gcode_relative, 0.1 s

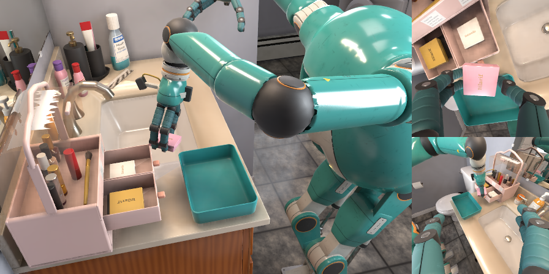R 372 -160 312, 49 73 -49, 85 -51 9, 126, tips 0 -75 146, 12 74 147, -12 74 147. L 547 84 142, 26 13 -96, -41 -88 -23, 56, tips 0 36 145, 12 -36 146, -12 -36 146. Camera 573 783 642, -14 -80 -59, -98 20 -5

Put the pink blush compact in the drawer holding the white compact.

T2 G91 G1 X17.7 Y0.5 Z-0.9 A-0.1 B0.4 C5.4 S40.8
